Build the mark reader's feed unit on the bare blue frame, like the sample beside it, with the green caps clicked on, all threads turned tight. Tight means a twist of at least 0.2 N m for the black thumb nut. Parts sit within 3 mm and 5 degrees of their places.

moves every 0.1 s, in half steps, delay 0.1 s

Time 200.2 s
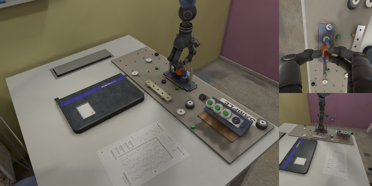C540 R539647473497600498419496441028t500473659i515523660m485524660e511519378

R548456441501490498500t500491501m500512499
R557462430499488497500m500505500
R562478425498488499500m500501500
R562494423500488500500t500500499
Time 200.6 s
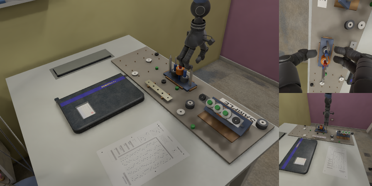C540 R551639458497600498425497434047t500464660i515533660m485534660e512517366

R565506422500488500500
R565510422500486500500
R563512421499486497500e502502481
R563514421499488497500e500502487
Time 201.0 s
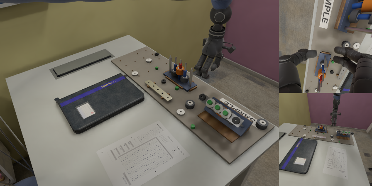C540 R566643441497600498432497427046t500465659i515533660m485533660e512518357

R562514423501488498500e501504489
R563516421501486498500e501506494
R564516424501486498500e498514499
R562518423499488497500e499516506
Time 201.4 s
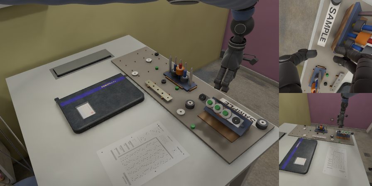C540 R581647424498600498440497420046t500465659i515533660m485533660e512519353

R561520422499488497500e499510513
R562520423501486498500
R562520423501486498500
R562522423499488497500
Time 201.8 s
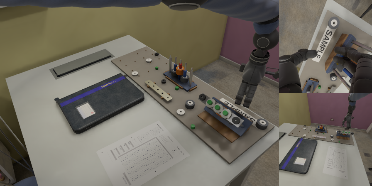C540 R596653407498600499448498414046t500465659i515533660m485533660e512521354

R562526425499488497500
R556528433501488498500
R531532457
R507534486
